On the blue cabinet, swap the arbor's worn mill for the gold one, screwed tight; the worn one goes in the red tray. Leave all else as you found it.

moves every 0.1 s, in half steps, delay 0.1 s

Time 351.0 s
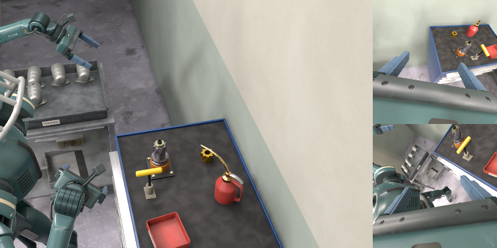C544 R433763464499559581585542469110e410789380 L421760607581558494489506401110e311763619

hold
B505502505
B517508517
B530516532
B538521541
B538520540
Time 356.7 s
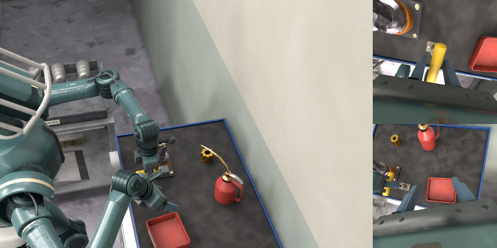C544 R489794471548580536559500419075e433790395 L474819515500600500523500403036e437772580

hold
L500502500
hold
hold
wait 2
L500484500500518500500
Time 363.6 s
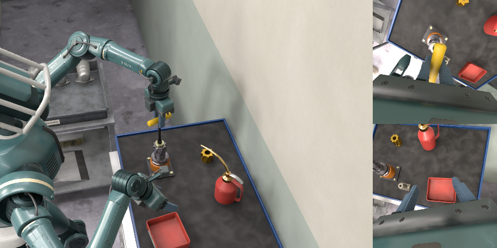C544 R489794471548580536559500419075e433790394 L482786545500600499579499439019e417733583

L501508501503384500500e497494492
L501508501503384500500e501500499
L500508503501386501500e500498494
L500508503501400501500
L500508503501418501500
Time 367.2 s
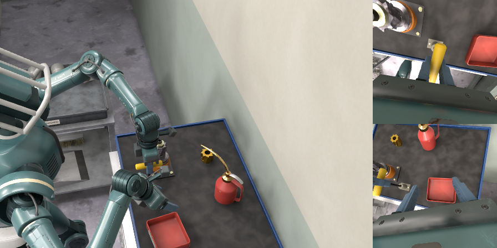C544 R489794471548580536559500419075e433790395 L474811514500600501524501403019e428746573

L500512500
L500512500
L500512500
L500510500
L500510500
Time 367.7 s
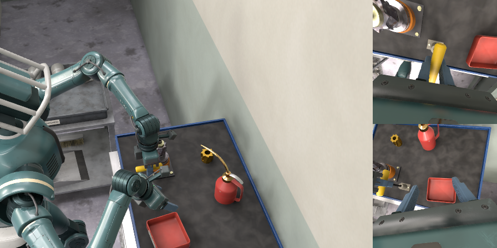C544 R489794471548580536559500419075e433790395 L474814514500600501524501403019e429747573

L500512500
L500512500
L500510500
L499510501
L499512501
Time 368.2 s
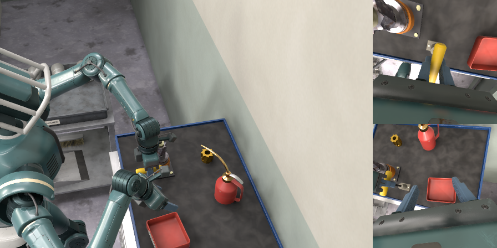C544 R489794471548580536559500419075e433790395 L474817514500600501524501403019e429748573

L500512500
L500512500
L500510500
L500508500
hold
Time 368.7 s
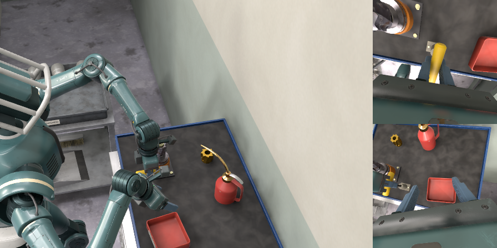C544 R489794471548580536559500419075e433790395 L474819515500600500524500403019e430749573

L500500500
hold
hold
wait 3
L500500500500500500510
hold
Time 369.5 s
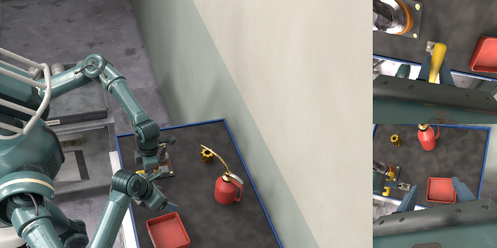C544 R489794471548580536559500419075e433790395 L474819514500600501524501403022e430749573

hold
L500500500
L500500500500500500507
L500488500
L500472500
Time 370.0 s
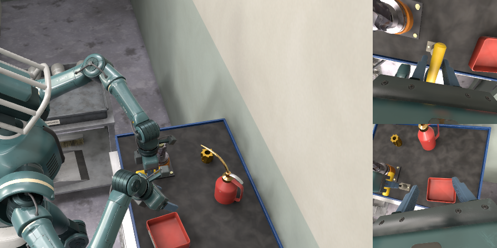C544 R489794471548580536559500419075e433790395 L474819515500600501524501403036e430749573

L501450499
L500436500500502500492
L502438507500522500500
L506454517499552501500
L509474525499578501500
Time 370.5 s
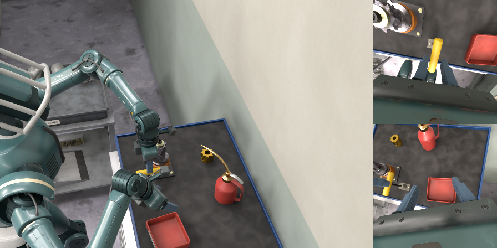C544 R489794471548580536559500419075e433790395 L474806515500600500513500401028e428745574

L509488531500590500500
L509496531500594500500
L509496531500594500500
L509496531499596501500
L509494531499594501500e502512524
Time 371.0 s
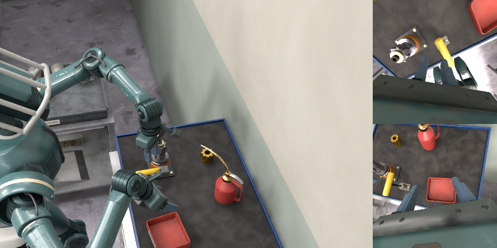C544 R489794471548580536559500419075e433790395 L476803523500600500437500423028e429750582

L509496531500594500500e500510523
L509496531500596500500e500512523
L509496531500596500500
L510494532499596501500
L508494532499596501500
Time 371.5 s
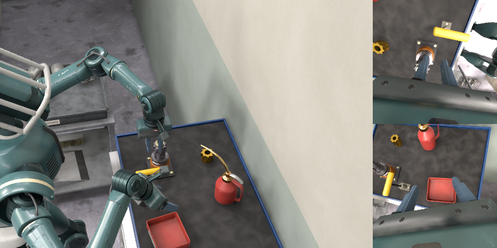C544 R489794471548580536559500419075e433790395 L479801532500600500400500507028e429753588

L509496531500594500500
L509496531500596500500
L509496531500594500500
L509496531499594501500
L509494531499596501500e496504516
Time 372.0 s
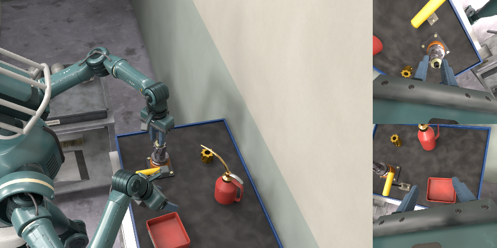C544 R489794471548580536559500419075e433790395 L481800541499600500439499579028e429758593

L508504527500596500500e497506514
L505516518500594500500
L502528507500594500500
L501532501500592500500
L500532500499578501500
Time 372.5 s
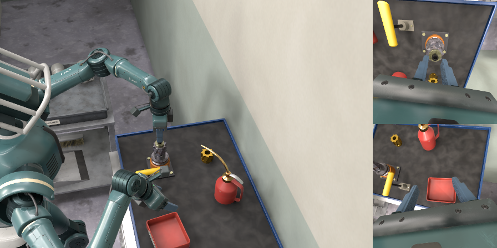C544 R489794471548580536559500419075e433790395 L482805545500600501519499598028e430762597

L500524500499556501500
L500512500499530499500
L500504500500512500500
L500500500500502500500
hold
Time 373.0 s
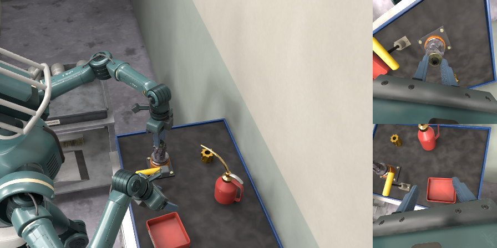C544 R489794471548580536559500419075e433790395 L482808545499600500545500589028e430765597

L500500500500500500483
L500500500500486500500
L500500500500468500500
L500500500500438500500
L500500500501410499500
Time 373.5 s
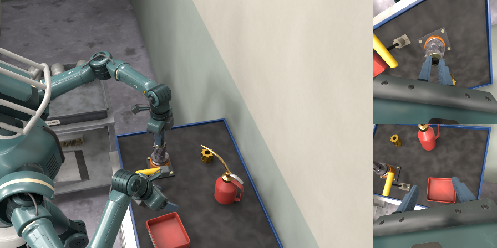C544 R489794471548580536559500419075e433790395 L482808545499600500523500597015e430764597

L499500499501392499494
L499500499500388500504e496482499
L499500499501386501500
L499500499501386501500
L499500499500386500500
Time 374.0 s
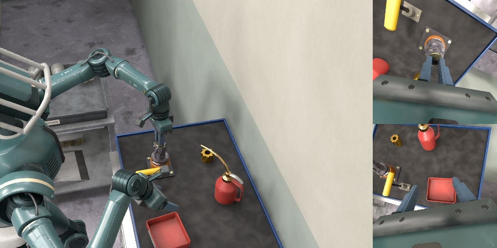C544 R489794471548580536559500419075e433790394 L482808545500600501438499579015e429761597

L499500499500386500500
L500500497500386500500
L500500497501388499500
L500500497501386499500e494480494
L500500497500386500500
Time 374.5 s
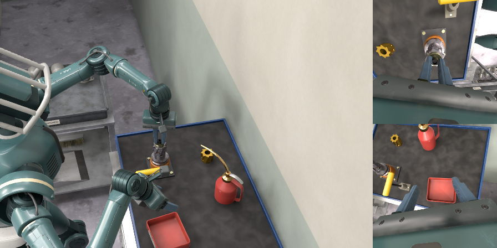C544 R489794471548580536559500419075e433790394 L482808545500600501402500478015e428757597

L501500499500386500500
L501500499500386500500
L501500499501386499500
L501500499501386499500e494478492
L501500499500386500500
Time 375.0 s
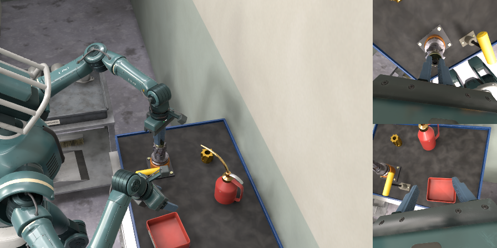C544 R489794471548580536559500419075e433790395 L482808545500600500458500409015e427753595

L501500499500386500500
L501500499503388500500
L500500500503386500500
L500500500501386499500e491474486
L500500500501386499500
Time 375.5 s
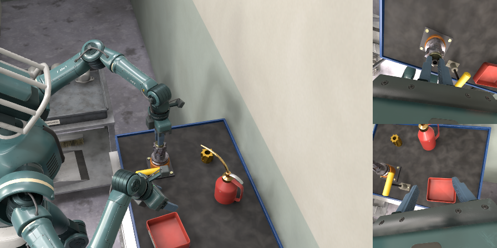C544 R489795471548580536559500419075e433790394 L482808545500600500564500423015e425748593

L501500501503386500500
L501500501501386501500
L501502501500386500500
L501502501501388499500
L500502503503406500500
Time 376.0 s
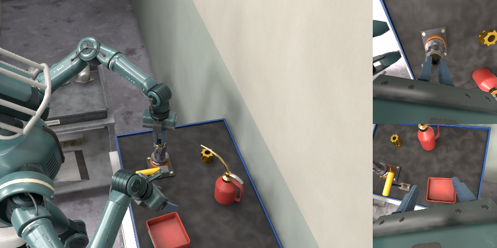C544 R489794471548580536559500419075e433790395 L482807545500600500600500505015e423742589

L499502501501432501500
L499502501500464500500
L499502501500486500500
hold
hold
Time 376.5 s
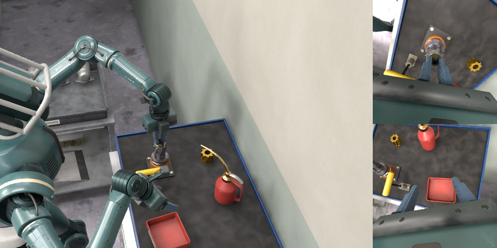C544 R489794471548580536559500419075e433790395 L482807545500600500589500546015e422740588

L499502501501534501510
L499502501501570501508
L500500500499598501500e506514511
L501498499497608500500
L501500499499614499500
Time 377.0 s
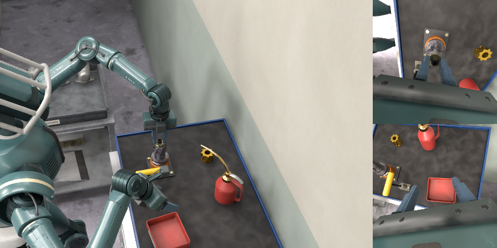C544 R489794471548580536559500419075e433790395 L482808545499600500600501496023e423743590

L500500500500614500500
L500500500499616501500
L500498500499616501500
L500500500499614499500
L500500500499614499500
